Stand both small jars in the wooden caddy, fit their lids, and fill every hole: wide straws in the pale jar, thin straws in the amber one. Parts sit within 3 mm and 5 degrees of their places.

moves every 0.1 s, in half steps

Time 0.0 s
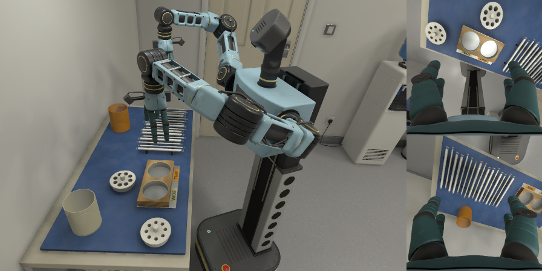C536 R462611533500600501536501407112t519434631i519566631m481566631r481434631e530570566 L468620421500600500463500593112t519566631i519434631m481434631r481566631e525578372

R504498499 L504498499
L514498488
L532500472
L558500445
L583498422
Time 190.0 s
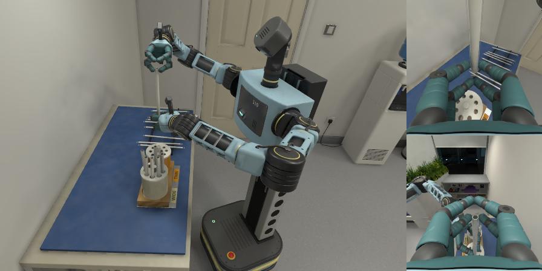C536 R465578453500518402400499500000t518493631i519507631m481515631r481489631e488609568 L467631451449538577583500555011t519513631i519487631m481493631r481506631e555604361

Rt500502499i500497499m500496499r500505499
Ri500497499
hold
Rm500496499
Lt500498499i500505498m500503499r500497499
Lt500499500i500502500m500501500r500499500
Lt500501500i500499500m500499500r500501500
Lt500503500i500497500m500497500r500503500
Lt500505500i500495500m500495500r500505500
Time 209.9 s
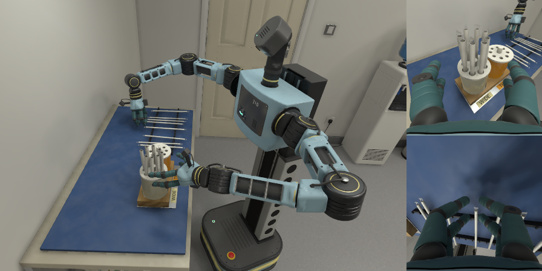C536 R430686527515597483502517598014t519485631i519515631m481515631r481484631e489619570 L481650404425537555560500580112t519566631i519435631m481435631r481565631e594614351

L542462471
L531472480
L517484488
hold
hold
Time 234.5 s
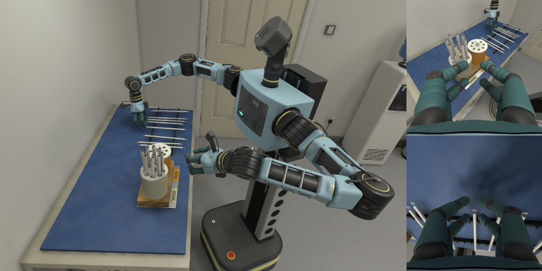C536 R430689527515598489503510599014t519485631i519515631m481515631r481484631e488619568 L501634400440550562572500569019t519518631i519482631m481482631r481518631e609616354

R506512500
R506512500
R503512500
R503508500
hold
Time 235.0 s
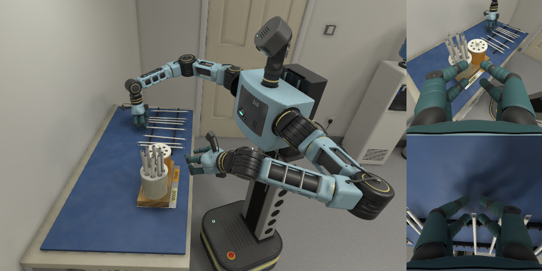C536 R431692527515598491504508600014t519485631i519515631m481515631r481484631e488620568 L501634400440550562572500569019t519518631i519482631m481482631r481518631e609616354

hold
hold
Rt500505500i500495500m500495500r500506500
hold
Rt500505500i500495500m500495500r500506500
Rt500505500i500495500m500495500r500506500
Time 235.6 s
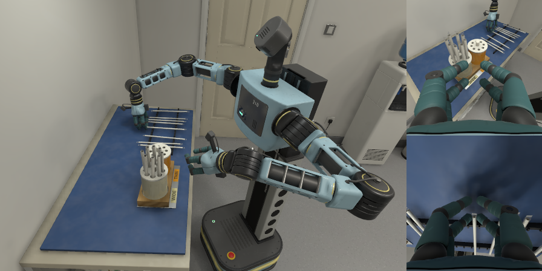C536 R431692527515598491504508600005t519489631i519511631m481512631r481489632e488620568 L501634400440550562572500569019t519518631i519482631m481482631r481518631e609616354

Rt500505500i500495500m500500499r500501499
Rt500505500i500495500m500500499
Rt500501499i500499499m500496498r500505498
Rt500501499i500498498m500494498r500507498
hold
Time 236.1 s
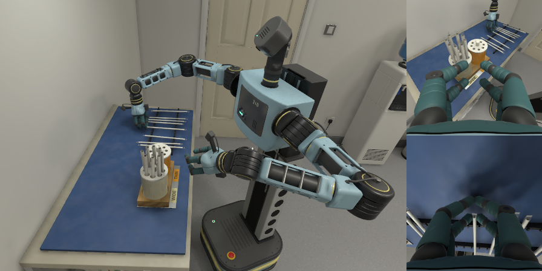C536 R431692527515598491504508600000t518493631i519508631m481511631r481490631e488620568 L501634400440550562572500569019t519518631i519482631m481482631r481518631e609616354

Ri500498499
Rm500495499
hold
R500486500
R499462499
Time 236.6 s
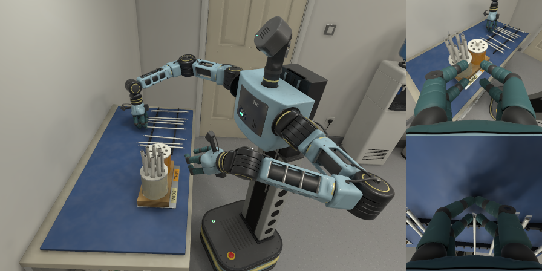C536 R431692527515598491503508600000t518493631i519508630m481510631r481491632e488620568 L501634400440550562572500569019t519518631i519482631m481482631r481518631e609616354

R500434483493498507500
R503410456483494520500
R507394429472492534500
R508384411467490543500e533472538
R509380401464488546500
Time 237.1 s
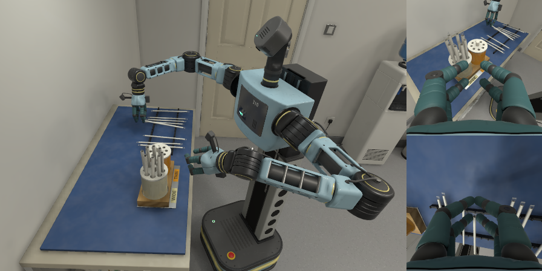C536 R430673516499598479497521598000t518493631i519508630m481510631r481491632e492616574 L501634400440550562572500569019t519518631i519482631m481482631r481518631e609616354

R508378397463488547500
R506378395463488547500
R504380395464490546500
R502380394463486545500
R499382394463480542500
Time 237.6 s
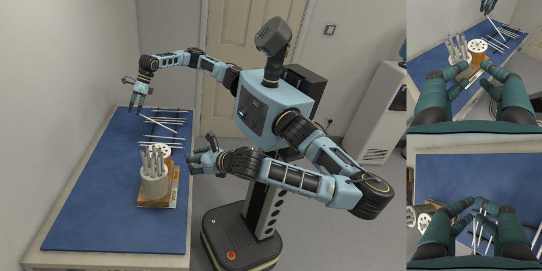C536 R430647493469583454478540589000t518493631i519508630m481510631r481491632e495612577 L501634400440550562572500569019t519518631i519482631m481482631r481518631e609616354

R498382395461472540500
R495384395463468539500
R494384394463464539500e474484467
R492384393463464539500
R494386394461464540500
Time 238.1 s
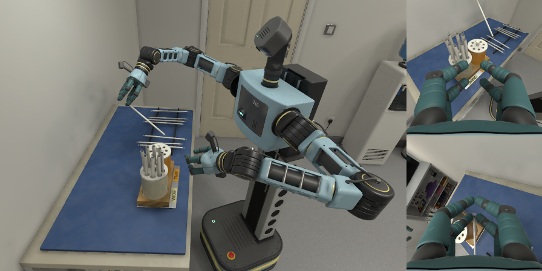C536 R428621470462557427446550567000t518493631i519508630m481510631r481491632e490609571 L501634400440550562572500569019t519518631i519482631m481482631r481518631e609616354

R498392395461464540500
R507402404461464540500
R515416412461462540500
R535432420467462543500
R561444422477460544500
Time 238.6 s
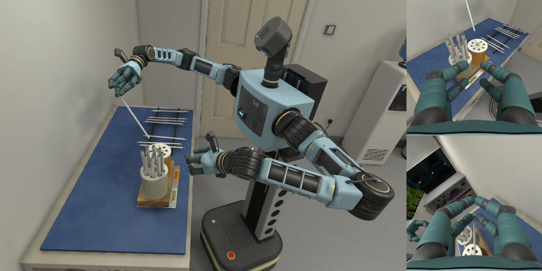C536 R430600448473525407417543535000t518493631i519508630m481510631r481491632e484611561 L501634399440550562572500569019t519518631i519482631m481482631r481518631e609616354

R593464432487462548500e485512472
R623492449494462550500
R639516468498464548500
R637528482499466544500
R613532489501472534500
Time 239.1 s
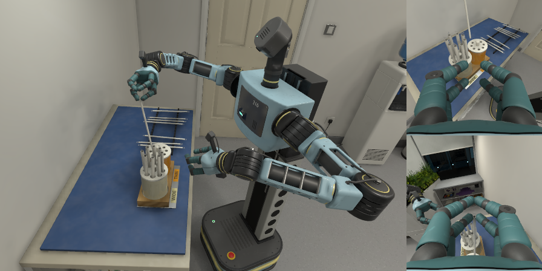C536 R455598437493515401401511509000t518493631i519508630m481510631r481491632e483614560 L501634399440550562572500569019t519518631i519482631m481482631r481518631e609616354

R579532493500480523500
R545528496500488511500
R521516498500494506500
hold
hold
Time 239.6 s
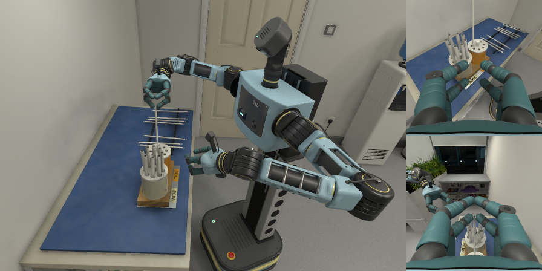C536 R466603436500515401400500500000t518493631i519508630m481510631r481491632e483617561 L501634399440550562572500569019t519518631i519482631m481482631r481518631e609616354

R503500503
hold
R500492503 L500494506499498499500t500504500i500496500m500496500r500504500
R497482503 L498488517496496496500
R492470503 L492480528490490493500
R486466503 L488474541487486490500
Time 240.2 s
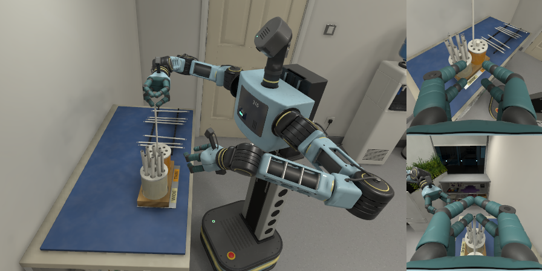C536 R465601436500515401400500500000t518493631i519508630m481510631r481491632e483617560 L500633401440553560571500571026t519521631i519479631m481479631r481521631e608615353

R479464502 L484472548484482488500t500501500i500499500
R473464502 L481472554481480488500
R468468502 L479476557480480486500
R460474501e491496480 L476478563481480488500
R458478501e493494482 L470484568484480488500
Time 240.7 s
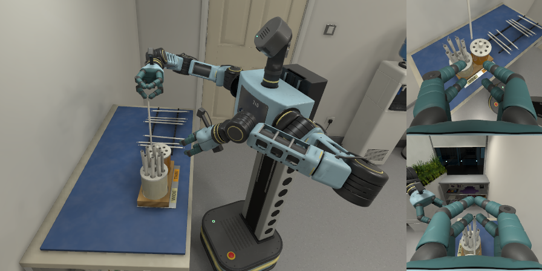C536 R459594436500515401400500500000t518493631i519508630m481510631r481491632e481615557 L496628412439566543560504580028t519522631i519478631m481478631r481522631e597601353

R459482502 L466492576488480489500
R465486502 L459504580493482490500
R468486502 L455520582496482493500
R477490500 L451532577497484494500
L449544573497482494500e402434564
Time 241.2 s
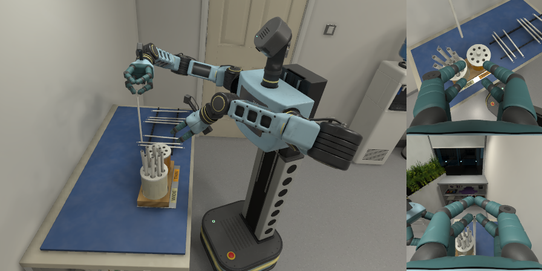C536 R450591436500515401400500500000t518493631i519508630m481510631r481491632e480615553 L487630429439573530549506587028t519522631i519478631m481478631r481522631e578583362

L446550565500480497500
L443554556503478500500
L440556545506476503500
L438558535510476504500
L441556527511478505500
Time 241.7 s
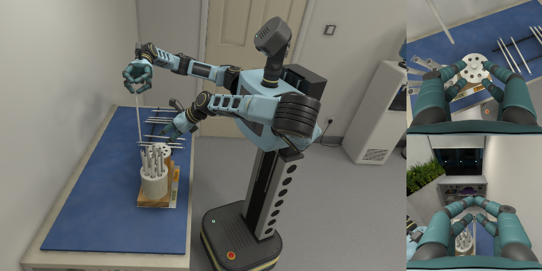C536 R450591436500515401400500500000t518493631i519508630m481510631r481491632e480615553 L474641440436574521535504594028t519522631i519478631m481478631r481522631e558575376

L447552518510480507500
L456544511507486507500
R503498500 L466532506504492504500
L477522503
L489510500
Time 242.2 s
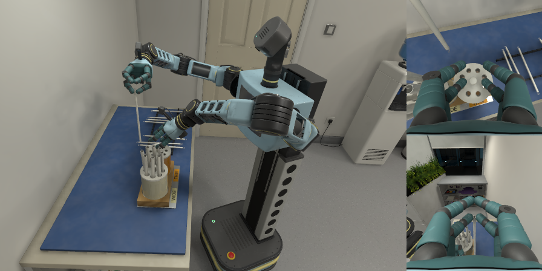C536 R450591436500515401400500500000t518493631i519508630m481510631r481491632e480615553 L464650444432571518526500597028t519522631i519478631m481478631r481522631e547579381

hold
hold
hold
hold
L501510499500498500500e493502504
L501520499e490508502
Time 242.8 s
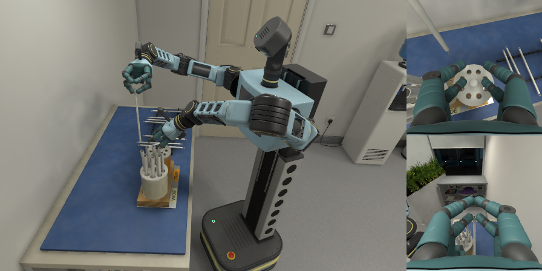C536 R450591436500515401400500500000t518493631i519508630m481510631r481491632e480615553 L463651444432571518525500597028t519522631i519478631m481478631r481522631e547580381

L501524499e489510503
L501522499e489512500
L501518499e492510500
L503514500
L503510500
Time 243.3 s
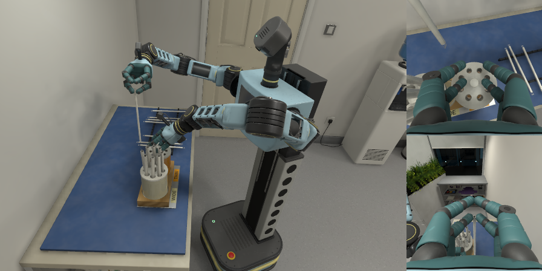C536 R450591436500515401400500500000t518493631i519508630m481510631r481491632e480615553 L463656443432571517525500597028t519522631i519478631m481478631r481522631e545582382

hold
hold
hold
Lt500496500i500505500m500505500r500495500
hold
Lt500496500m500505500
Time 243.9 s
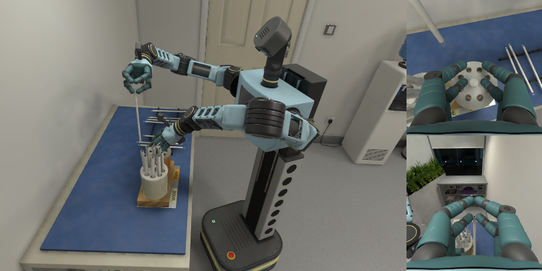C536 R450591436500515401400500500000t518493631i519508630m481510631r481491632e480615553 L463656443432571517525500597022t519519631i519481631m481481631r481519631e544582382

Lt500496500i500505500m500505500r500495500
Lt500496500i500505500m500505500r500495500
Lt500496500m500505500r500495500
Lt500496500i500505500m500500499r500501500
Lt500496500i500505500m500500499
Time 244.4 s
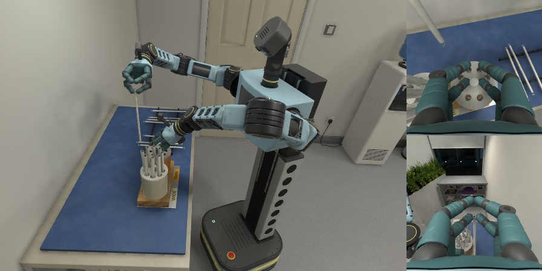C536 R450591436500515401400500500000t518493631i519508630m481510631r481491632e480615553 L463656443432571517525500597010t519514631i519487631m481484632r481516632e544582382

Lt500496500
Lt500496500i500505500
L503498500t500496500i500505500
Lt500496500i500505500
Lt500496500r500499500
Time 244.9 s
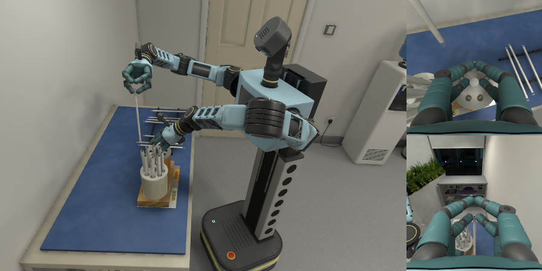C536 R450591436500515401400500500000t518493631i519508630m481510631r481491632e480615553 L463656443432571517525500597000t519508631i519494631m481484631r481517631e544582382

Lt500498499i500504498m500505499r500495498
Lm500505498r500494498
Lt500497498i500506497m500507498r500493498
hold
Li500505498
hold
Lt500497499
hold
L503498500501502501500
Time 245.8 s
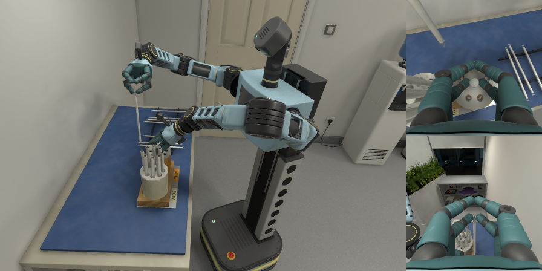C536 R450591436500515401400500500000t518493631i519508630m481510631r481491632e480615553 L463656443432571517525500597000t519507631i519494631m481485631r481515631e544582382

L503498500501506501500
L503498500500510500500
L503500500500514500500i500504498
L501498499500516500500t500498499
L501498499500516500500
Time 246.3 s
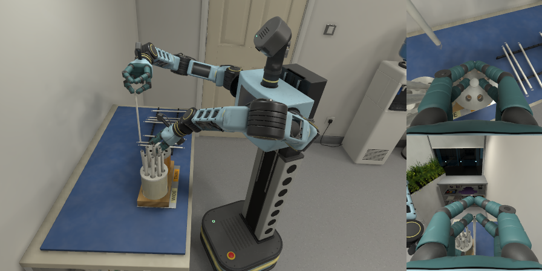C536 R450591436500515401400500500000t518493631i519508630m481510631r481491632e480615553 L463656444433571523533500594000t519507631i519494631m481485631r481515631e545582380

L501498499500512500500
L503500500500510500500
hold
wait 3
Lt500499500i500502499m500505499r500495499
Lt500506500i500494500m500500499r500500499
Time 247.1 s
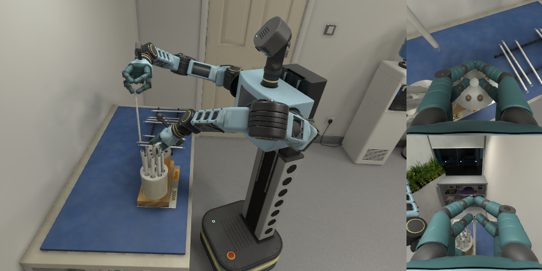C536 R450591436500515401400500500000t518493631i519508630m481510631r481491632e480615553 L463656444435571527538500592000t519507631i519494631m481485631r481515631e546582380

Lt500513500i500486500m500495500r500504500
Lt500514500i500484500m500494500r500506500
Lm500494500
Lt500504500
Li500498500m500498500
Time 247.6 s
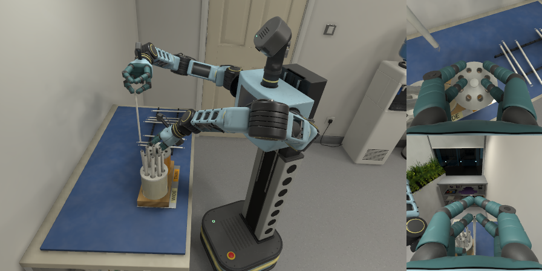C536 R450591436500515401400500500000t518493631i519508630m481510631r481491632e480615553 L463656444435571527538500592028t519522631i519479631m481479631r481521631e546582380

Lt500499500
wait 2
L503492500
L506484500
L510476498
L514472497e517478502
L518468501500502500500
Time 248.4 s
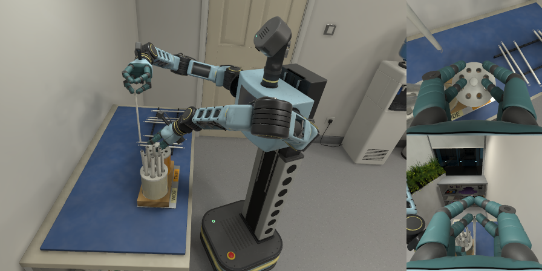C536 R450591436500515401400500500000t518493631i519508630m481510631r481491632e480615553 L464653444435571527538500592027t519521631i519478631m481478631r481522631e548580380

L527466507500504497500
L538458512500508494500
L548446508500512492500
L559436488503520497500
L567428462507524507500
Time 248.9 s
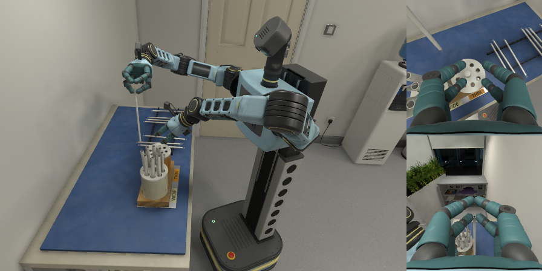C536 R449591436500515401400500500000t518493631i519508630m481510631r481491632e480615553 L472643445439573531544499590027t519521631i519478631m481478631r481522631e556575377

L572434436510526513500
R507500496 L575442422510524515500
R518506498 L576464412509522517500
R533512501 L575482408510520518500
R548518505 L568502410510516518500
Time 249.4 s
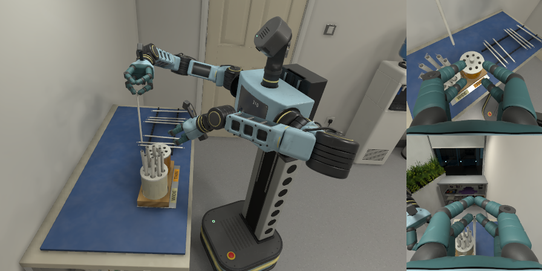C536 R452592436500515401400500500000t518493631i519508630m481510631r481491632e480615554 L487632429438563547559499580027t519521631i519478631m481478631r481522631e582591357

R557524505 L559512418510512518500
R558528503 L545516435509508514500
R552530503 L530514454504506510500
R538532503 L516510474503504506500
R527532504 L507506490
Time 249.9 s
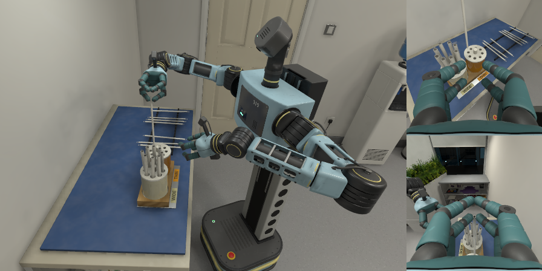C536 R463598436500515401400500500000t518493631i519508630m481510631r481491632e482616559 L496634415435553555565500576027t519521631i519478631m481478631r481522631e600609352

R516532504
R511530503
R507520501
R504510501
hold
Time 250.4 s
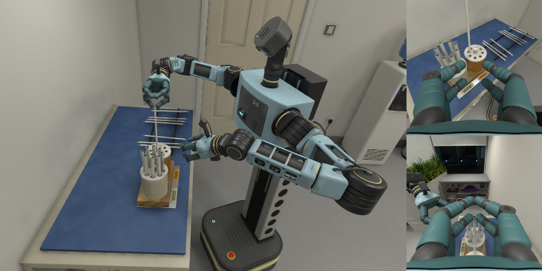C536 R465603436500515401400500500000t518493631i519508630m481510631r481491632e483618561 L496635415435553555565500576027t519521631i519478631m481478631r481522631e601610352

hold
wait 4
R503498503 L501500504
hold
hold
L501498501
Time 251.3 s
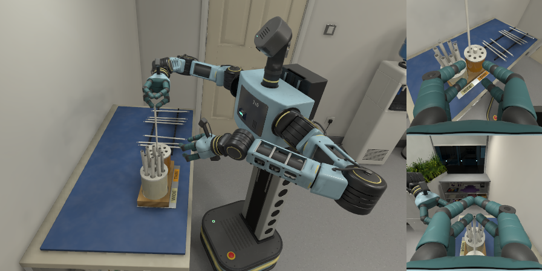C536 R465603436500515401400500500000t518493631i519508630m481510631r481491632e483618561 L496635415435553555565500576027t519521631i519478631m481478631r481522631e600609352

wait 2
R501502496501500501500
R501504490504500501500
R501508490
R503512494
R503518500
